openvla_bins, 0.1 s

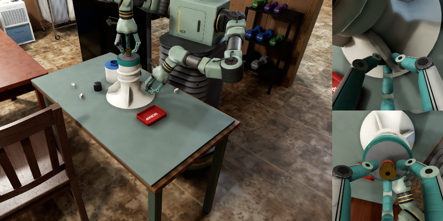R -175 -282 1242, -3 79 61, 79 -35 50, 36, tips 0 -26 146, 22 13 147, -23 13 147. L -91 -106 1368, -61 64 47, -2 -60 80, 0, tips 0 14 145, 5 -2 145, -4 -2 145. Base. Camera 1550, 3 -80 -61

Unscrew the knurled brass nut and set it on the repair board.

128 128 128 127 159 152 65 128 128 128 128 128 128 128 128 128 128 128 128 128 128 128 87 128 128 128 128 128 128 128 128 128 128 128 128
